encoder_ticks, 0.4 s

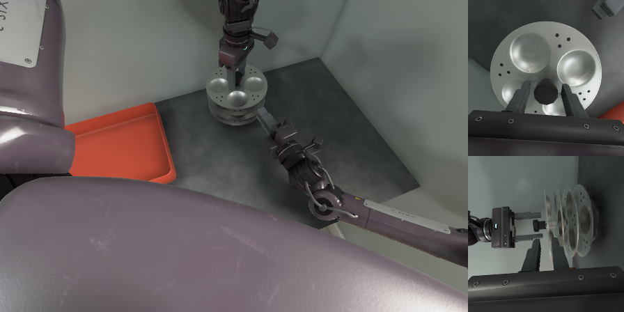R joints 45 39 -100 107 39 -9 -44, 485 66 883, 69 73 -2, -1 -1 -100, 17. L joints 112 23 -127 78 -67 26 -136, 575 173 905, 0 0 -100, -98 18 0, 49. Torso joints 678. Base. Camera 114 20 1368, 41 14 -90, 33 -94 0
2561,2492,910,3265,2490,1942,1545,17,3326,2306,605,2935,1288,2341,498,49,678,0,0,2048

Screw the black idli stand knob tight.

2561,2492,910,3265,2490,1943,1545,17,3272,2336,708,2918,1208,2274,1057,49,678,0,0,2048
